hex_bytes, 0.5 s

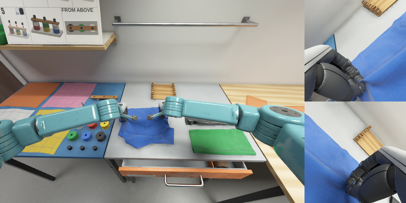R 53 500 386, 0 100 2, -7 -2 100, 0, tips 16 43 123, 21 55 125, 5 53 123. L -143 500 372, 0 100 2, 8 2 -100, 0, tips 16 -42 122, 21 -57 125, 4 -57 124. Base. Head 0 45. Camera 1293, 0 71 71, 100 0 0

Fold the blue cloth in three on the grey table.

8087FC701800800800FFA8008008008008008008008008008038146FD800800800FFF800800800800800800800800800800800800800800
